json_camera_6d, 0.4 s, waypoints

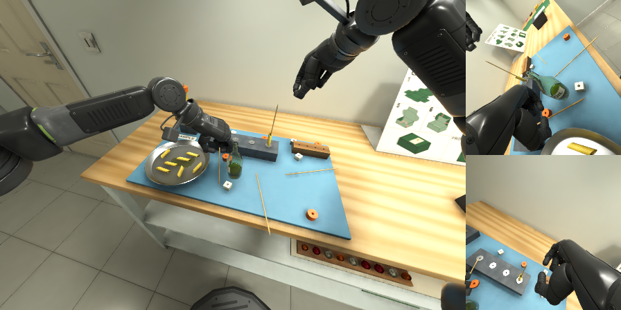R 162 -155 406, -28 65 71, 22 -67 71, 6, tips 18 32 107, 18 62 108, 6 44 74, -10 40 66, -21 39 60. L -47 -8 494, -3 60 80, -100 3 -6, 4, tips 17 -33 106, 18 -61 107, 6 -44 75, -10 -40 66, -22 -39 60. Base. Head -8 35. Camera 408, 2 -71 -70
{"right": {"position": [0.162, -0.155, 0.406], "rotation": [-0.934, -0.353, -0.042, 0.222, -0.672, 0.707], "gripper": 0.006, "thumb": [0.018, 0.032, 0.107], "index": [0.018, 0.062, 0.108], "middle": [0.006, 0.044, 0.074], "ring": [-0.010, 0.040, 0.066], "little": [-0.021, 0.039, 0.060]}, "left": {"position": [-0.047, -0.008, 0.494], "rotation": [0.064, 0.796, -0.601, -0.997, 0.032, -0.064], "gripper": 0.004, "thumb": [0.017, -0.033, 0.106], "index": [0.018, -0.061, 0.107], "middle": [0.006, -0.044, 0.075], "ring": [-0.010, -0.040, 0.066], "little": [-0.022, -0.039, 0.060]}, "base": [0.000, 0.000, 0.000], "head": [-0.138, 0.611]}

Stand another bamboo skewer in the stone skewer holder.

{"right": {"position": [0.162, -0.156, 0.405], "rotation": [-0.935, -0.353, -0.042, 0.222, -0.672, 0.706], "gripper": 0.006, "thumb": [0.018, 0.032, 0.107], "index": [0.018, 0.062, 0.108], "middle": [0.006, 0.044, 0.074], "ring": [-0.010, 0.040, 0.066], "little": [-0.021, 0.039, 0.060]}, "left": {"position": [-0.044, -0.008, 0.495], "rotation": [0.038, 0.802, -0.597, -0.999, 0.014, -0.046], "gripper": 0.005, "thumb": [0.018, -0.033, 0.106], "index": [0.018, -0.061, 0.108], "middle": [0.006, -0.044, 0.075], "ring": [-0.011, -0.040, 0.066], "little": [-0.021, -0.039, 0.060]}, "base": [0.000, 0.000, 0.001], "head": [-0.138, 0.611]}
